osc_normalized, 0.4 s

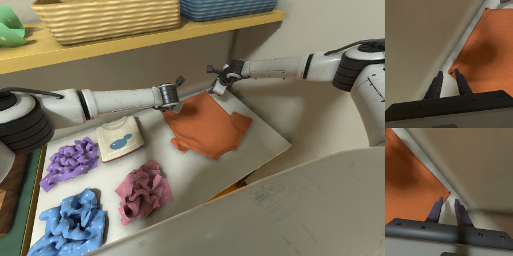R 688 -341 876, 67 -3 -75, 56 -65 52, 37. L 647 -62 877, 70 0 -71, -48 -74 -47, 37. Base. Head -20 52. Camera 140 -26 1311, 58 -21 -79, -34 -94 0

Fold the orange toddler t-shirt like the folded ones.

[-0.015, 0.011, -0.048, 0.300, 0.024, -0.267, 0.48, -0.008, -0.008, -0.044, -0.272, 0.020, 0.250, 0.46, 0.000, 0.000, 0.000, 0.000, 0.000]
